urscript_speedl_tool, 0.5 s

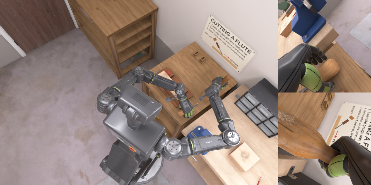R 550 1254 616, 82 57 3, -15 17 98, 0, tips 14 45 121, 21 50 125, 3 46 123, -12 47 122, -28 49 109. L 289 1403 481, 6 100 2, -47 1 88, 59, tips 14 -10 124, 21 -84 125, 4 -84 125, -12 -85 122, -28 -87 109. Base. Camera 2278, -2 91 42, 100 2 0

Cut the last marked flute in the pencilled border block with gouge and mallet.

speedl(in_tool([-0.001, 0.000, 0.000, 0.00, 0.00, 0.00]), a=5) # right
rq_move(255) # right
set_thumb([0.005, 0.022, -0.019]) # right
set_index([-0.001, -0.015, -0.013]) # right
set_middle([0.001, -0.008, -0.005]) # right
set_ring([0.000, 0.000, 0.000]) # right
set_little([0.000, 0.000, 0.000]) # right
speedl(in_tool([-0.006, 0.005, 0.003, 0.00, 0.00, 0.07]), a=5) # left
rq_move(138) # left
set_thumb([0.001, -0.018, 0.001]) # left
set_index([0.000, 0.016, 0.001]) # left
set_middle([0.000, 0.013, -0.001]) # left
set_ring([0.000, 0.019, 0.000]) # left
set_little([0.001, 0.022, 0.000]) # left
set_base([0.000, 0.000, 0.000])
